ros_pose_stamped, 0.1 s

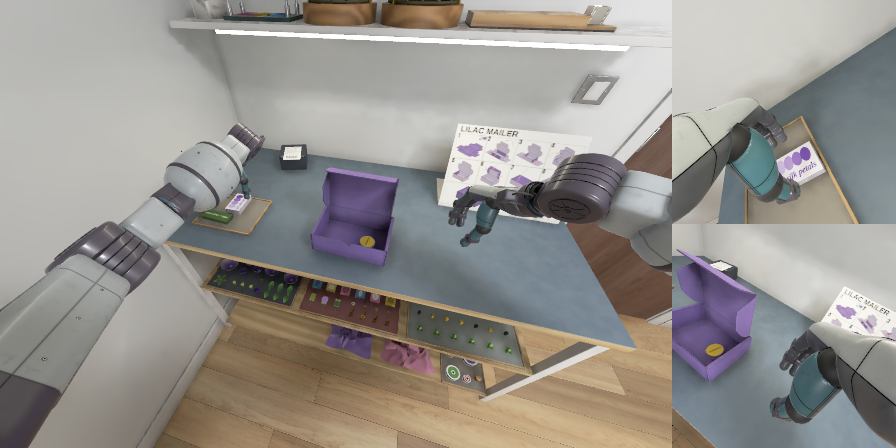R 619 -315 1007, 1 20 -98, 100 -3 0, 50, tips 21 23 153, 30 93 155, 6 93 155. L 920 380 889, -1 0 -100, -22 -98 0, 70, tips 21 -13 153, 30 -103 155, 6 -103 155. Base. Head 0 45. Camera 197 0 1446, 71 0 -71, 0 -100 0
right_pose: {position: {x: 0.6186, y: -0.3150, z: 1.0069}, orientation: {x: -0.713, y: -0.693, z: -0.072, w: 0.070}}
right_gripper: {position: 0.0499}
right_thumb: {thumb_x: 0.0211, thumb_y: 0.0228, thumb_z: 0.1531}
right_index: {index_x: 0.0297, index_y: 0.0932, index_z: 0.1546}
right_middle: {middle_x: 0.0062, middle_y: 0.0929, middle_z: 0.1547}
left_pose: {position: {x: 0.9199, y: 0.3800, z: 0.8889}, orientation: {x: 0.994, y: -0.111, z: -0.005, w: 0.002}}
left_gripper: {position: 0.0696}
left_thumb: {thumb_x: 0.0209, thumb_y: -0.0129, thumb_z: 0.1535}
left_index: {index_x: 0.0296, index_y: -0.1026, index_z: 0.1548}
left_middle: {middle_x: 0.0056, middle_y: -0.1030, middle_z: 0.1546}
base: {forward: 0.0000, left: 0.0000, turn_left: 0.000}
head: {pan: 0.002, tilt: 0.784}

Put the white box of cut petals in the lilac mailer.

right_pose: {position: {x: 0.6181, y: -0.3148, z: 1.0072}, orientation: {x: -0.713, y: -0.693, z: -0.073, w: 0.070}}
right_gripper: {position: 0.0506}
right_thumb: {thumb_x: 0.0212, thumb_y: 0.0225, thumb_z: 0.1531}
right_middle: {middle_x: 0.0062, middle_y: 0.0922, middle_z: 0.1546}
left_pose: {position: {x: 0.9241, y: 0.3791, z: 0.8599}, orientation: {x: 0.994, y: -0.111, z: 0.000, w: -0.001}}
left_gripper: {position: 0.0698}
left_thumb: {thumb_x: 0.0210, thumb_y: -0.0126, thumb_z: 0.1535}
left_index: {index_x: 0.0295, index_y: -0.1028, index_z: 0.1548}
left_middle: {middle_x: 0.0057, middle_y: -0.1032, middle_z: 0.1548}
head: {pan: 0.000, tilt: 0.784}
